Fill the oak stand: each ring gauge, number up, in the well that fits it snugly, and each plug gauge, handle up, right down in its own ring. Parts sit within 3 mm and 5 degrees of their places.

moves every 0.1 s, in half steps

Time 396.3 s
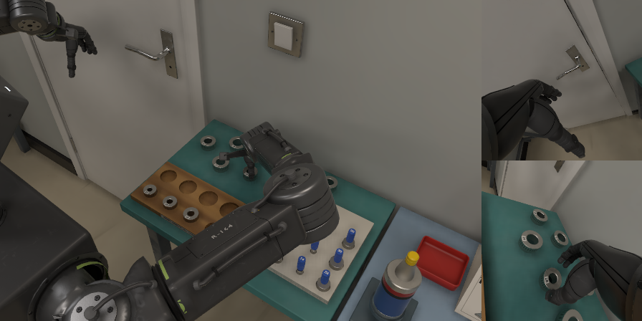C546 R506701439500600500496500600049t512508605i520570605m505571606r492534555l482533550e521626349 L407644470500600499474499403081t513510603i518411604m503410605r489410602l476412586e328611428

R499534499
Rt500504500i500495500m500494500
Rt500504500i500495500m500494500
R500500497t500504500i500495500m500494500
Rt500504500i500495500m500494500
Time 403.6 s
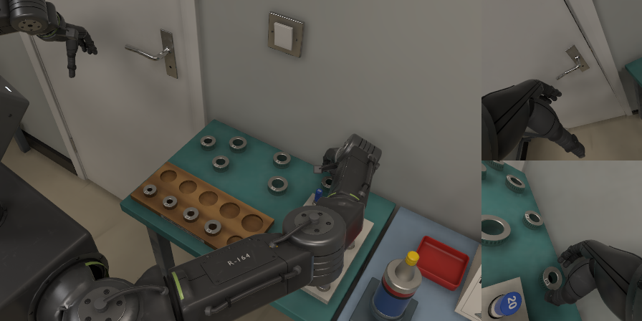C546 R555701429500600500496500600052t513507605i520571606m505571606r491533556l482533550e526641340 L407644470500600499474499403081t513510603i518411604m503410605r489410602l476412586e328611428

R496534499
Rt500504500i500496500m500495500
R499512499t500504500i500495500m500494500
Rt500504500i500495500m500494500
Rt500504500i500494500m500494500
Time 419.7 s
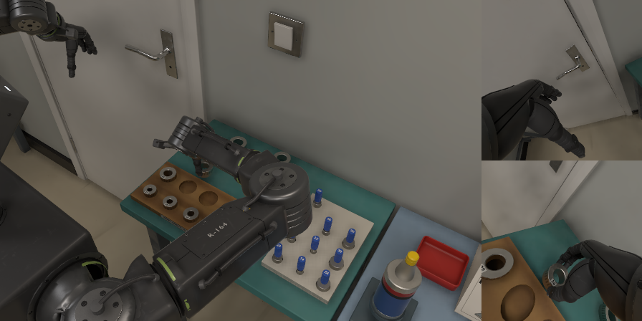C546 R476698437499600495530505595037t513514604i520563606m505564605r492534550l482533545e515634357 L407644470500600499474499403081t513510603i518411604m503410605r489410602l476412586e328611428

R438500435490494501500i500492498m500492498r500501498l500501499e499494501
R462502459493496501500e500500503
R480502477e499500501
hold
hold
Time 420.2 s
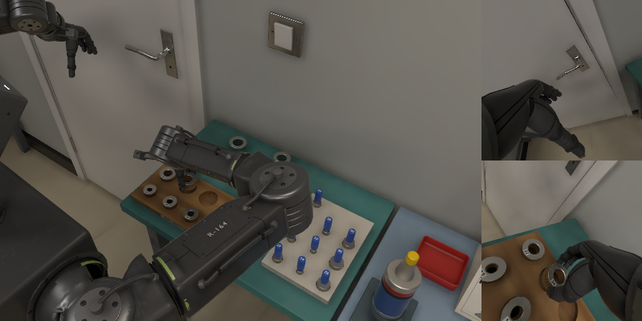C546 R467699427498599490527510596037t513514604i520563605m505564605r492535548l482534544e515634357 L407644470500600499474499403081t513510603i518411604m503410605r489410602l476412586e328611428

hold
hold
R499504499
R497510497499502499500
R497512497
R499510499500502497500
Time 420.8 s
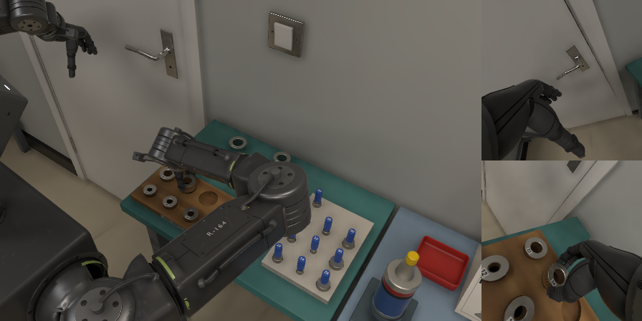C546 R466701427498599489528511595037t513514604i520563605m505564605r492535548l482534544e515635358 L407644470500600499474499403081t513510603i518411604m503410605r489410602l476412586e328611428

R501506501
R503502503
R503502500508500497500
R500502497516500496500
R499506493517500494500
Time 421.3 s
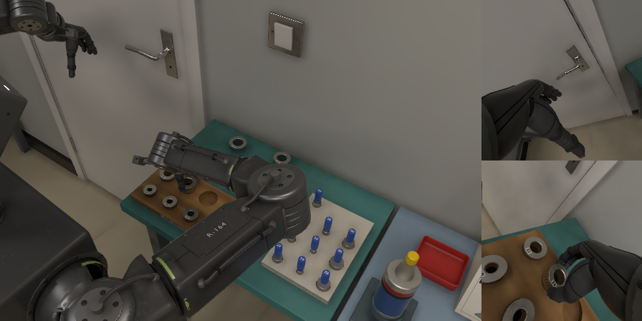C546 R467702427501600494528505596037t512513604i520562605m505563605r492535548l482534544e515636358 L407644470500600499474499403081t513510603i518411604m503410605r489410602l476412586e328611428

R497508492516500496500
R499508493
R497508494
hold
R499504496
hold
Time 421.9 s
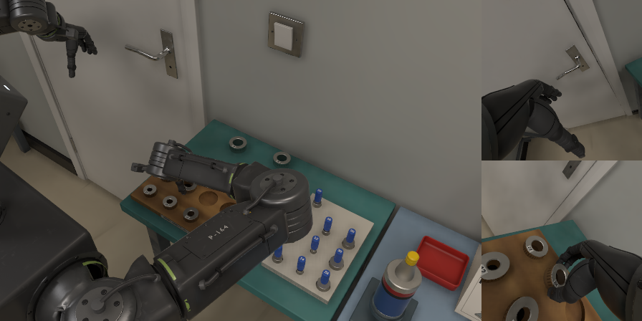C546 R466703427502600500528500596037t512513604i520562605m505564605r492535548l482534544e515637357 L407644470500600499474499403081t513510603i518411604m503410605r489410602l476412586e328611428

hold
R499488496
R499474496499500499500
R496472499492498492500e487470516 Le503498500
R494480500484498482500e472464531
R493492501479498476500e455454545
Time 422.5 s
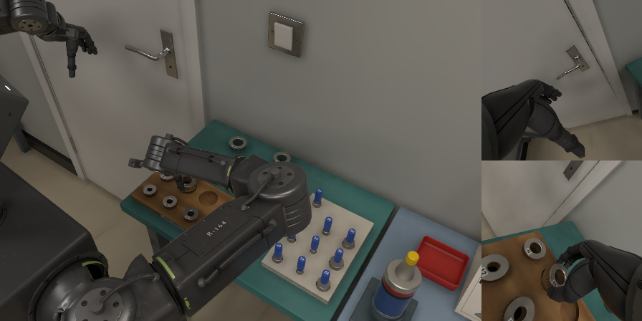C546 R466700426506600496527502596037t512513604i521563605m505564605r492535548l482534544e514634359 L407644470500600499474499403081t513510603i518411604m503410605r489410602l476412586e328611428

R494496503477498475500e448450547
R496496501483500483500t503516497i498493499r499501499l500501499
hold
R500496497497500497500
hold
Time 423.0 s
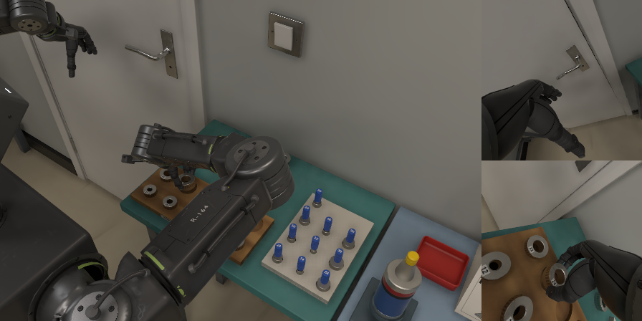C546 R466699427517597485528510596037t514514604i520563605m505564605r491536547l482535543e507627365 L407644470500600499474499403081t513510603i518411604m503410605r489410602l476412586e328611428

Rt500516497i499492499m500492497r500501500
hold
R500502497501498504500
R504506496501492510500
R507510496501490513500
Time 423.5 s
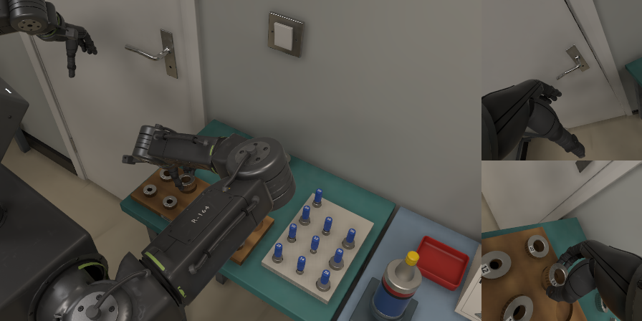C546 R466700427516598486526510596037t514514604i520563605m505564605r491536547l482535543e508628364 L407644470500600499474499403081t513510603i518411604m503410605r489410602l476412586e328611428

R507510496t499516497
R503508500
R501504504
R500502503504500499500
R501500499511500497500
